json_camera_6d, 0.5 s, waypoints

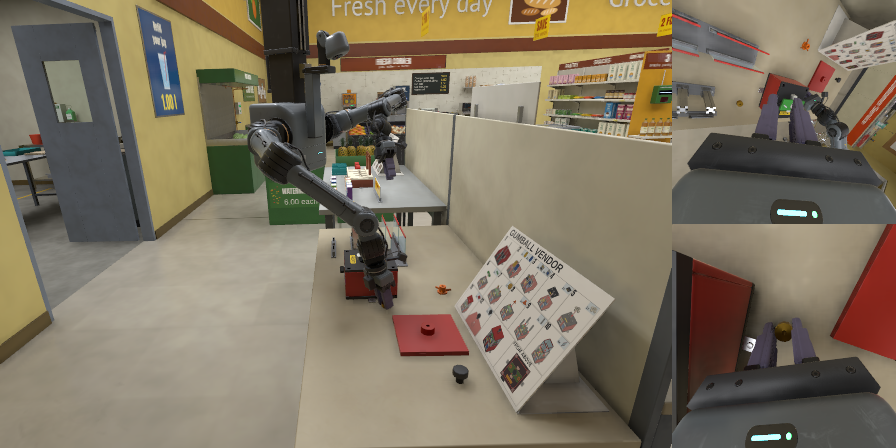R 155 245 1181, 26 87 42, 47 26 -84, 25. L 213 -189 1459, 15 95 -27, 17 -29 -94, 20. Base. Camera 631, -3 -95 -32
{"right": {"position": [0.155, 0.245, 1.181], "rotation": [0.842, -0.417, 0.344, 0.474, 0.263, -0.840], "gripper": 0.025}, "left": {"position": [0.213, -0.189, 1.459], "rotation": [0.973, -0.099, 0.208, 0.172, -0.291, -0.941], "gripper": 0.020}, "base": [0.000, 0.000, 0.000]}

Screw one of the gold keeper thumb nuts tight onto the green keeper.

{"right": {"position": [0.146, 0.193, 1.165], "rotation": [0.846, -0.414, 0.336, 0.465, 0.265, -0.845], "gripper": 0.000}, "left": {"position": [0.213, -0.189, 1.459], "rotation": [0.973, -0.099, 0.208, 0.172, -0.290, -0.941], "gripper": 0.020}, "base": [0.000, 0.000, 0.001]}
